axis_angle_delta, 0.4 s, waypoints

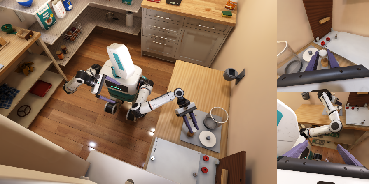R 290 77 1020, -22 70 -68, 98 14 -17, 128. L 342 646 963, 60 63 -50, 72 -69 0, 36. Base. Camera 777 418 1982, -49 -17 -86, -34 94 0

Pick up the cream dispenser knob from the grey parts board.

left position: 0.0 0.0 3.8; rotation: -0.30 0.84 -0.45 0.1; gripper: 2.6
base: 0.0 0.0 0.0
